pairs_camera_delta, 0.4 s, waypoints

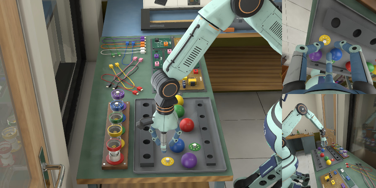R 82 175 1503, 2 82 57, 12 -56 82, 32, tips 0 -24 147, 21 12 147, -21 12 146. Base. Camera 1061, -3 -83 -56

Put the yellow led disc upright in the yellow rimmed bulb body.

position x=+11 y=+24 z=+1 rotation rx=-0.2 ry=-2.1 rz=-1.7 grip=-1 thumb thumb_x=+0 thumb_y=+0 thumb_z=+0 index index_x=+0 index_y=+0 index_z=+0 middle middle_x=+0 middle_y=+0 middle_z=+0 | base forward=+0 left=+0 turn_left=+0.0
